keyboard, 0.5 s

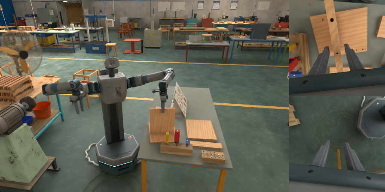R -568 870 1501, 2 100 1, 48 -1 88, 42. L 159 942 1624, 0 100 0, -4 0 100, 45. Base. Camera 1220, -1 44 90, 100 1 0

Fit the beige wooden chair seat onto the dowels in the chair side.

L> f48
